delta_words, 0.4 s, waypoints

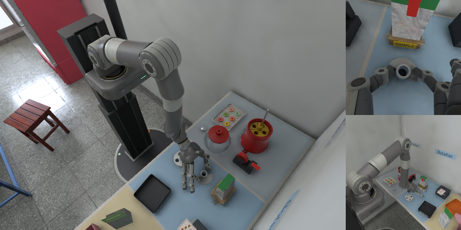R 56 979 377, 45 74 -50, -68 -9 -73, 44, tips 0 -35 176, 30 110 168, 0 32 178, -30 111 168. Base. Camera 1012, -8 79 61, 100 10 0

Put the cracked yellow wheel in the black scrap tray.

R up 24 tipaway 0 open 1t500499500i500514489m500501500r500513489 B500500500
